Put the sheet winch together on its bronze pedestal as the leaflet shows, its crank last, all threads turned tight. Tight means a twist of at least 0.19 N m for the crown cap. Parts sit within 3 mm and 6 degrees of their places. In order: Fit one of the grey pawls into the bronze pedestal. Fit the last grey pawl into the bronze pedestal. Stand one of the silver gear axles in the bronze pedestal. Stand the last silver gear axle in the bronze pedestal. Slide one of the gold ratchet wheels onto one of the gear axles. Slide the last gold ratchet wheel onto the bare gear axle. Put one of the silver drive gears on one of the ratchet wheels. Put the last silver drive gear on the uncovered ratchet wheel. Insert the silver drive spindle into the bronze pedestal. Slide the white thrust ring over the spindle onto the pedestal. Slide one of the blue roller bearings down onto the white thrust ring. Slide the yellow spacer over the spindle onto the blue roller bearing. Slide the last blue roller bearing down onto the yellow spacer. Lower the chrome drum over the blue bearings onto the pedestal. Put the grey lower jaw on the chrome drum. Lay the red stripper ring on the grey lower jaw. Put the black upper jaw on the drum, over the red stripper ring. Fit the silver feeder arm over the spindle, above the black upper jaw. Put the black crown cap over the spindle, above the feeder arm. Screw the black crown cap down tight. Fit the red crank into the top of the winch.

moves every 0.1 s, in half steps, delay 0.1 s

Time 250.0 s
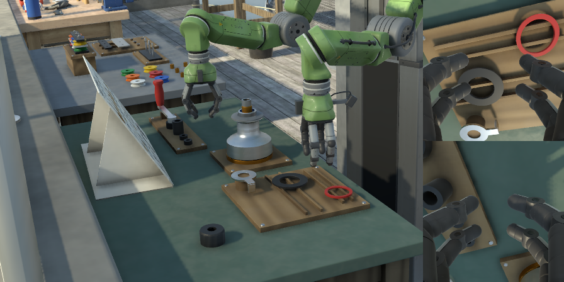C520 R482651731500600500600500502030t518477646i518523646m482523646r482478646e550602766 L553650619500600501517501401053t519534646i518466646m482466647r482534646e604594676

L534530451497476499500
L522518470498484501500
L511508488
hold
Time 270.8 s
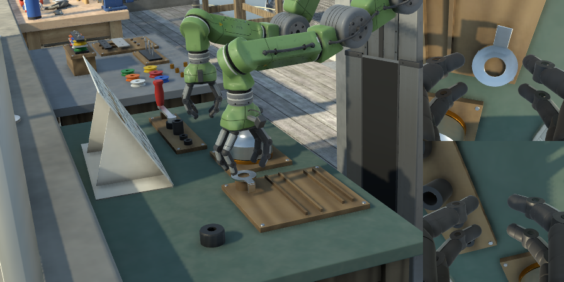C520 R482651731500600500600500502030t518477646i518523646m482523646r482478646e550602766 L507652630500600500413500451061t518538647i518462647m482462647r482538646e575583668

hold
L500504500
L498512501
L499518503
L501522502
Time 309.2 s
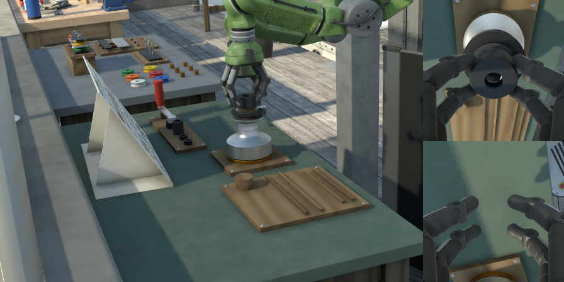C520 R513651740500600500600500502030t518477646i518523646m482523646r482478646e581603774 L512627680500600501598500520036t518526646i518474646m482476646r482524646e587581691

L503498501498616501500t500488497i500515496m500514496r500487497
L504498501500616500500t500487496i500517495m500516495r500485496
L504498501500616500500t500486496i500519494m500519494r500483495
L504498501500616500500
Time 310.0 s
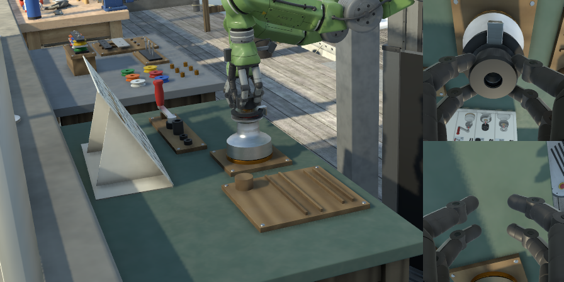C520 R513651741500600500600500502030t518477646i518523646m482523646r482478646e581603774 L512627680500600500510500401035t519525646i518474646m482476646r482523646e588578691

L506498498500616500500
L506498498501616502500
L506498498501618502500
L505498496500616500500
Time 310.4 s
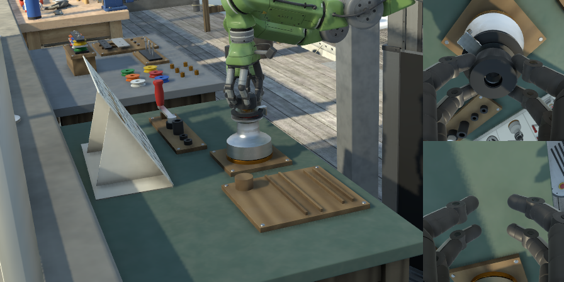C520 R513651741500600500600500502030t518477646i518523646m482523646r482478646e581603774 L512627681500600500433500426035t519525646i518474646m482476646r482523646e589576691

L505498496500616500500
L505496496498616501500
L505496496498616501500
L503498495500618500500
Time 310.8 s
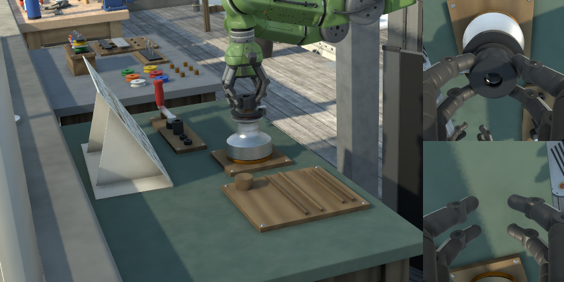C520 R513651741500600500600500502030t518477646i518523646m482523646r482478646e581603774 L512627681500600500400500500035t519525646i518475646m482476646r482523646e589573691

L503498495500618500500
L503496495501616502500
L503496495501616502500
L501498496498616501500
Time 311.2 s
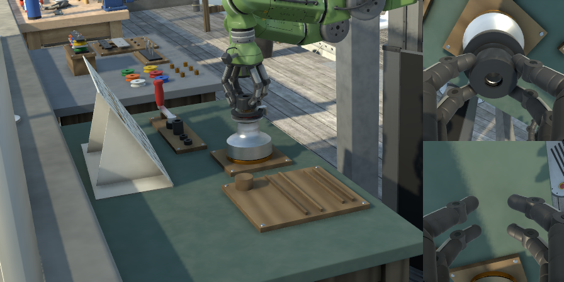C520 R513651741500600500600500502030t518477646i518523646m482523646r482478646e581603774 L513627681500600501433499574035t519525647i518475646m482476646r482523646e589570691

L501496496498616501500
L501496496498618501500
L501498497500614500500
L501496497501580502500
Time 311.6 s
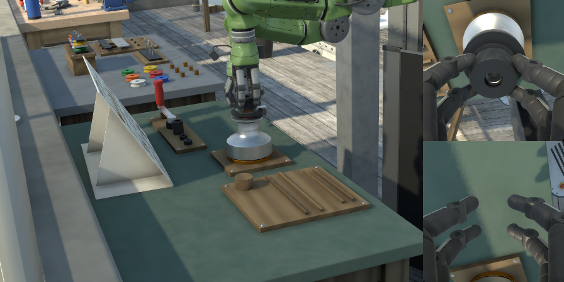C520 R513651740500600500600500502030t518477646i518523646m482523646r482478646e581603774 L513627680500600500510500599035t519526647i518475646m482476646r482523646e589567691

L501496497501534502500
hold
hold
Lt500491498i500512497m500511497r500490497
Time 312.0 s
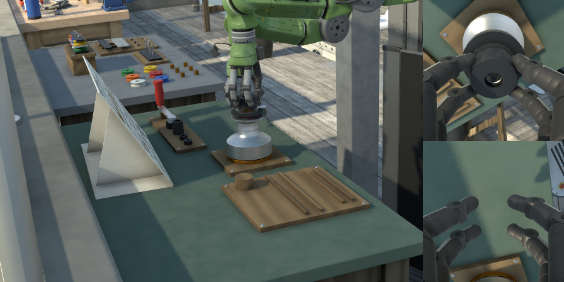C520 R513651740500600500600500502030t518477646i518523646m482523646r482478646e581603774 L513627680500600500535500594036t519526647i518474646m482476646r482524646e590566691

Lt500499500i500502500m500502500r500498500
Lt500501500i500499500m500499500r500501500
Lt500501500i500499500m500499500r500501500
Lt500501500i500498500m500498500r500501500
Lt500502500i500497500m500498500r500502500
Lt500503500m500497500r500502500
Lt500502499r500502499
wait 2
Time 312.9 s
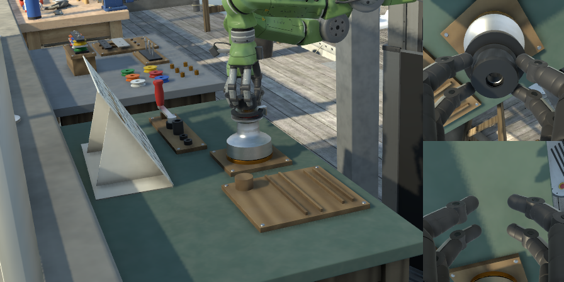C520 R513651740500600500600500502030t518477646i518523646m482523646r482478646e581603774 L512627680500600500534500594045t519531646i518470646m482471647r482528646e589566691

L503500501500484500500
L503500501500444500500m500499500r500501501
Re497502499 L502498499500410500500r500502501e497498499
L504498499500394500500m500499500
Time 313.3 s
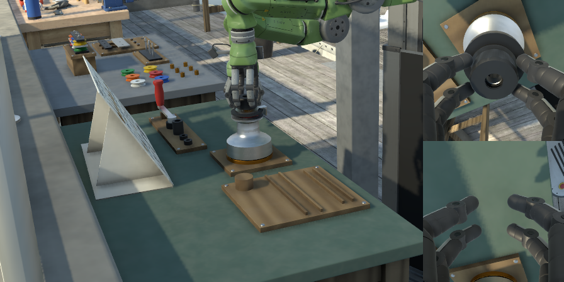C520 R513651740500600500600500502030t518477646i518523646m482523646r482478646e581603774 L512627680500600500500500600045t519531646i518470646m482471647r482530646e589567691

L504498499500392500500i500499500
L504498501500392500500
L503498501500392500500
L503500501500392500500
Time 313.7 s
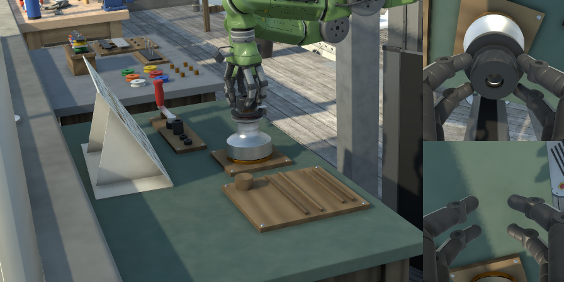C520 R513651740500600500600500502030t518477646i518523646m482523646r482478646e581603774 L512627680500600500430500571046t519531646i518470646m482470647r482530647e589569691

L504498499500392500500
L504498499500390500500
L502498499500392500500
L503500501500392500500
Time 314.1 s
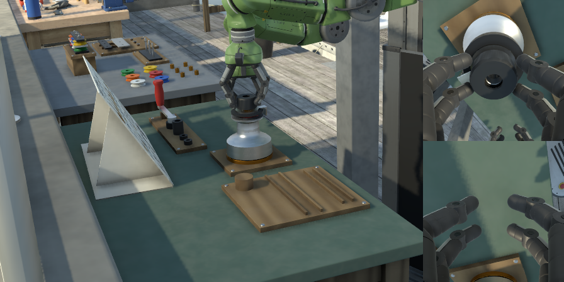C520 R513651740500600500600500502030t518477646i518523646m482523646r482478646e581603774 L512627680500600500400500501046t519531646i518470646m482470647r482530647e589572691

L502498499500394500500
L504498501500392500500
L504498499500390500500
L504500501500392500500
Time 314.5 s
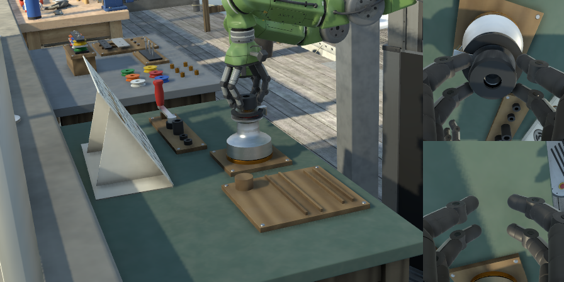C520 R513651740500600500600500502030t518477646i518523646m482523646r482478646e581603774 L512627680500600500428500430046t519531646i518470646m482470647r482530647e588575691

L502498499500392500500
L502498499500392500500
L502498499501392502500
L504498501501392502500
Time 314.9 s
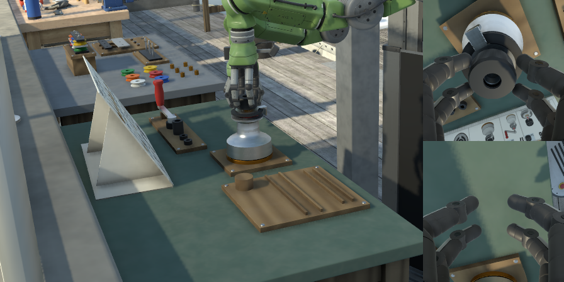C520 R513651740500600500600500502030t518477646i518523646m482523646r482478646e581603774 L512627680500600500497500400046t519531646i518470646m482470647r482530647e588578691

L504498499500392500500
L504498499502392499500
L502500499502392499500
L502498499500390500500
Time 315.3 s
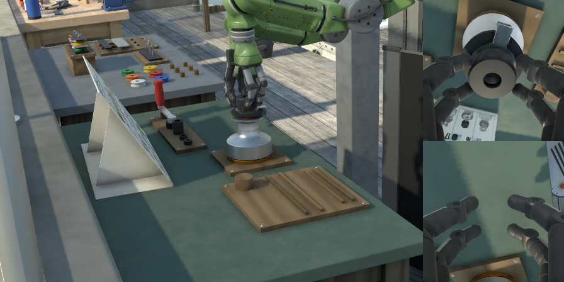C520 R513651740500600500600500502030t518477646i518523646m482523646r482478646e581603774 L512627680500600500569500427046t519531646i518470646m482470647r482530647e588580691

L504498501500392500500
L504498501500392500500
L504498501500392500500
L502498499500392500500
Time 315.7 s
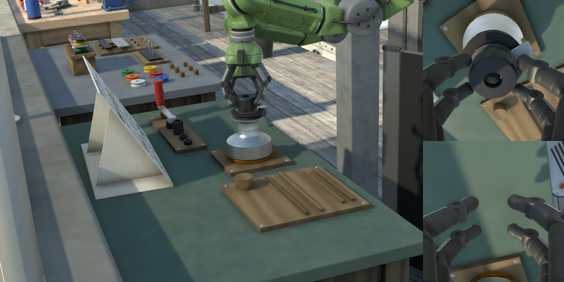C520 R513651740500600500600500502030t518477646i518523646m482523646r482478646e581603774 L513627680500600500600500497046t519531646i518470646m482470647r482530647e587581691

L502498499500408500500
L502498499500448500500
L504500501
L504498501501498502500
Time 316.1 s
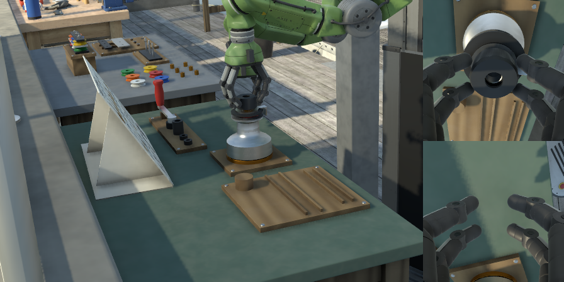C520 R513651740500600500600500502030t518477646i518523646m482523646r482478646e581603774 L512627680500600500592500538046t519531646i518470646m482470647r482530647e587582691

Lt500496500i500504500m500505500r500495500
Li500505500
Lt500496500i500505500m500505500r500495500
Lt500496500i500500501m500504500r500495500
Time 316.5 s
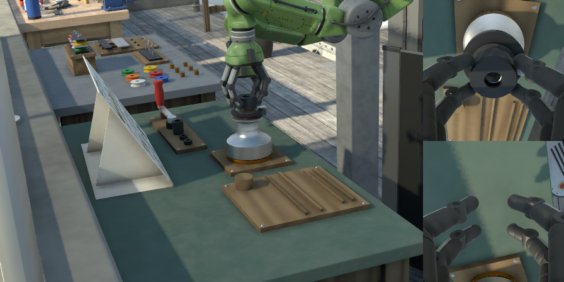C520 R513651740500600500600500502030t518477646i518523646m482523646r482478646e581603774 L512627680500600500592500538039t519527646i518472647m482474647r482526647e587582691

Lt500499500i500499500m500501500r500499500
Lt500496499i500508498m500507498r500493498
L502500499t500492498i500516496m500514496r500486496
Lt500491497i500516495m500515495r500485495
L502498499500518500500
L504498499500560500500i500514496m500512496
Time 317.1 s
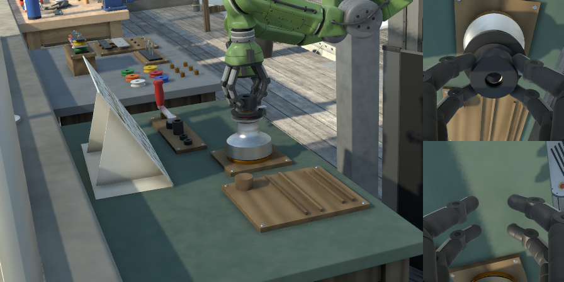C520 R513651740500600500600500502030t518477646i518523646m482523646r482478646e581603774 L512627680500600500594500534035t519526646i518474646m482477646r482525646e587582690

L504498501500598500500m500512496
L504498501498614501500t499491498i500515496m500514496r500485496
L504498501498616501500t499489497i500518495m500516495r500483495
L504498499500616500500t499488497i500520494m500518494r500481494
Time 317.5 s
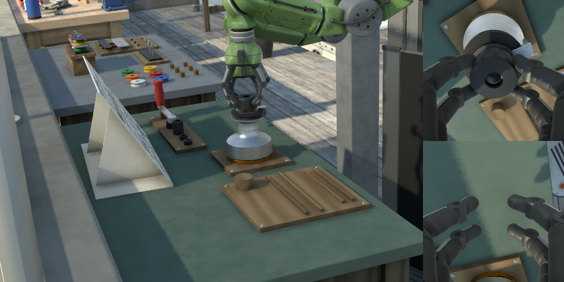C520 R513651740500600500600500502030t518477646i518523646m482523646r482478646e581603774 L512627680500600500592500461035t519525646i518474646m482477646r482524646e588581691

L504498499500616500500
L504498499500616500500
L504498499500616500500i500520493
L504498499500616500500
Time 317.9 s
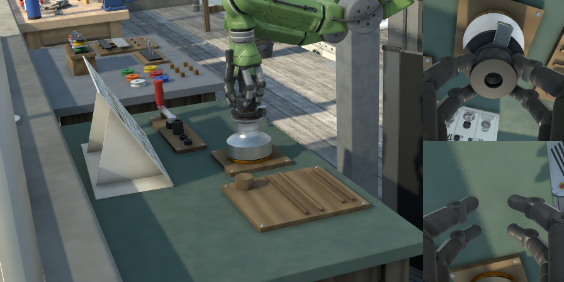C520 R513651741500600500600500502030t518477646i518523646m482523646r482478646e581603774 L512627680500600500532500405035t519525646i518474646m482477646r482524646e588579691

L504498499501616502500
L506498498501618502500
L506498498498618501500
L503498497498616501500
